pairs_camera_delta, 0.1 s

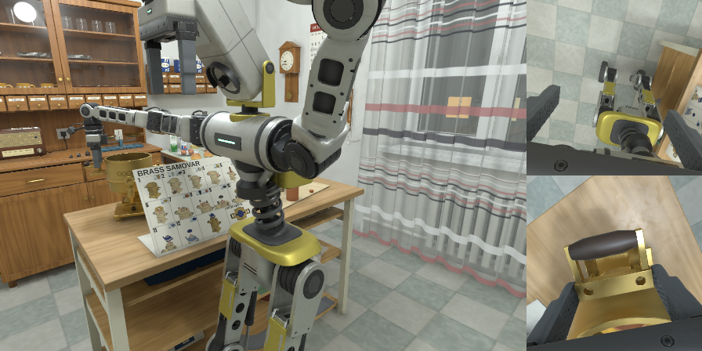R -671 -52 1270, 0 96 27, -35 -25 90, 76. L -147 -143 500, 1 96 27, -63 -20 75, 110. Base. Camera 524, -1 -96 -27

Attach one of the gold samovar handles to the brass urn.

R: position x=+0 y=+1 z=+0 rotation rx=+0.0 ry=+0.0 rz=+0.1 grip=-10 | L: position x=+0 y=+0 z=+0
